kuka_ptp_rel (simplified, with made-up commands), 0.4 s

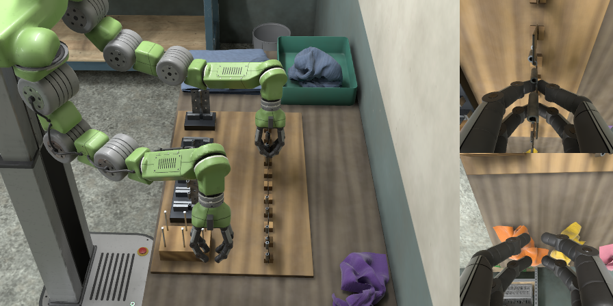R joints 28 8 74 37 43 -144 23, 508 -489 218, 0 -26 -97, 100 1 0, 13, tips 18 -15 146, 18 14 147, -18 15 147, -18 -14 147. L joints -15 42 28 32 154 119 -23, 653 -20 131, 0 -26 -97, 100 1 0, 0, tips 18 6 146, 18 -6 146, -18 -6 146, -18 4 146. Torso joints 757. Base. Camera 611 -1375 1369, -4 73 -68, 100 5 -2

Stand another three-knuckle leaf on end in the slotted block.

R: PTP_REL {A1 -0.03, A2 -0.04, A3 0.08, A4 -0.01, A5 0.02, A6 -0.05, A7 0.06}
L: PTP_REL {A1 -0.26, A2 -13.36, A3 14.99, A4 9.94, A5 -10.00, A6 13.15, A7 9.83}
